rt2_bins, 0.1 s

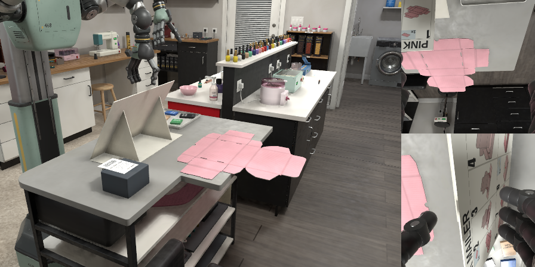R 597 -11 305, 0 0 -100, -100 -1 1, 66, tips 0 -43 145, 23 41 147, 0 41 147, -23 41 147. L 528 299 430, 36 -5 -93, 14 99 0, 126, tips 0 76 145, 23 -74 147, 0 -74 147, -23 -74 147. Base. Camera 1394 -1099 588, -42 84 -36, 89 45 1

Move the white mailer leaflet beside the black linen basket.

0 128 128 128 128 128 128 121 128 128 128 128 128 128 128 128 128 128 128 128 127 128 127 127 127 133 0 128 128 128 128 128 128 128 128 128 128 128 128 128 128 128
